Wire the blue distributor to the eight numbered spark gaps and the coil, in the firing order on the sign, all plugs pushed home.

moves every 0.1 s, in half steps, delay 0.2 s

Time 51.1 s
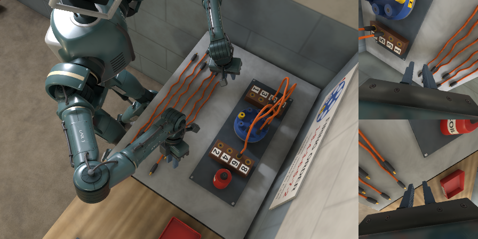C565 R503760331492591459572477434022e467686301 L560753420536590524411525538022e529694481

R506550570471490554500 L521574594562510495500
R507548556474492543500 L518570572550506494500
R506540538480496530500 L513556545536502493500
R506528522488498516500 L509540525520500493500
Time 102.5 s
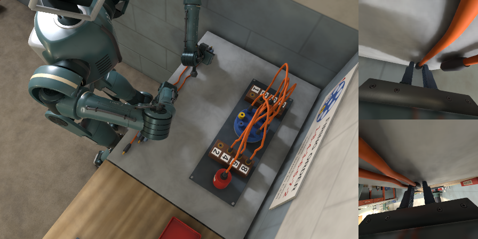C565 R472782361455559433583499444017e490700341 L545781472545559567417500556018e515700492

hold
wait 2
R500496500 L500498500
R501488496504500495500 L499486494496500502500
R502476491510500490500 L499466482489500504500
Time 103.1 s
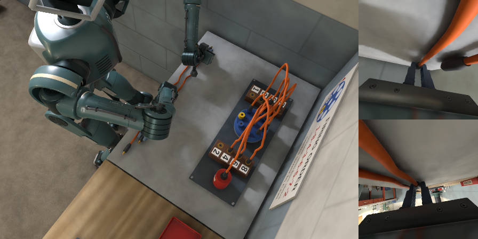C565 R472782361455559433583500444014e490700340 L545781472545559567417500556014e515700492

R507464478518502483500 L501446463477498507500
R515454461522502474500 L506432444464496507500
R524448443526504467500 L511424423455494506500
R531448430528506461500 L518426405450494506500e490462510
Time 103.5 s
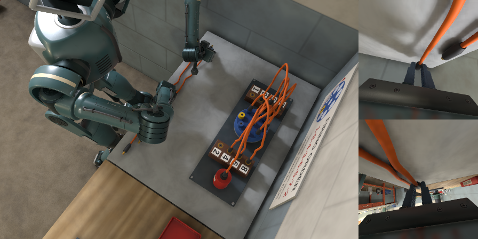C565 R474775357460569439582497443014e484690329 L545773466542569559416504555016e514693497

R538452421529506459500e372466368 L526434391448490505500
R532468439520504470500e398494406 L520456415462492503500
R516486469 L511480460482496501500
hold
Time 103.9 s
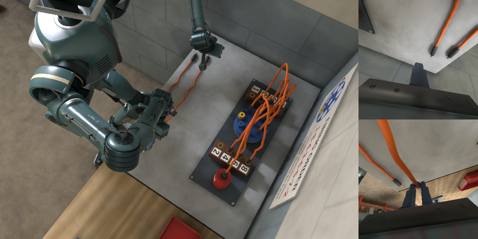C565 R481765342481588457578487438014e462681304 L549758446537587533413519546000e513687497

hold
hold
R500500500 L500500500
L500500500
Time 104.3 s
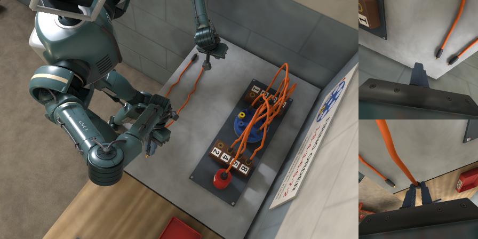C565 R482764340483589458577486438014e461681303 L550757444536589529413521544000e512687497

L500502500500500500522
L493510499508498499500
L485522503518496499500
L471540505533492500500
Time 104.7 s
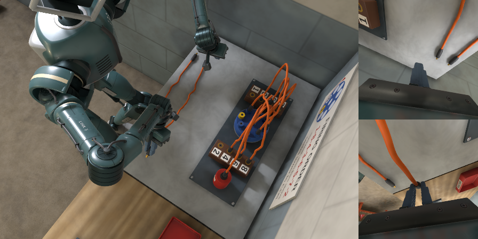C565 R482764340483589458577486438014e461681303 L550757444536588530413521544006e513688496

L460556507547488498500
L452562506552486498500
L454558505551486496500
L465542503540490498500
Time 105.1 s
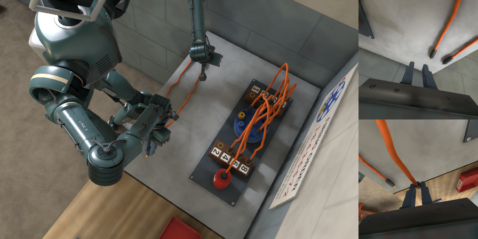C565 R482764340483589458577486438014e461681303 L543767445534576555410509542022e517694479

L476528502527494498500
L489512501
L496504499503500500500
hold
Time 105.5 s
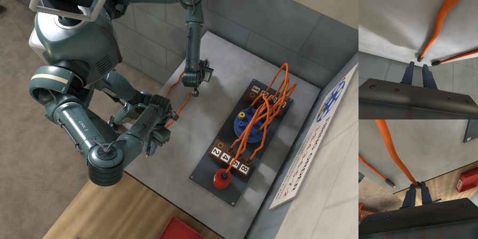C565 R482764340483589458577486438014e461681303 L536775445530559575407500537022e517702467

hold
L504506508
L507512518
L510520526500498503500e502502514
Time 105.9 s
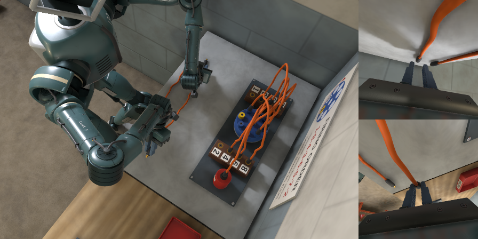C565 R482764340483589458577486438014e461681303 L536775445531559575407501537022e517702467

L512522530
L512520527
L508518522
L506512515
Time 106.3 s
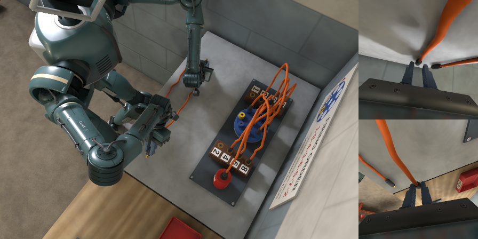C565 R482764340483589458577486438014e461681303 L538779451529559575407499536022e517703470

L504508508
L502504504
hold
hold
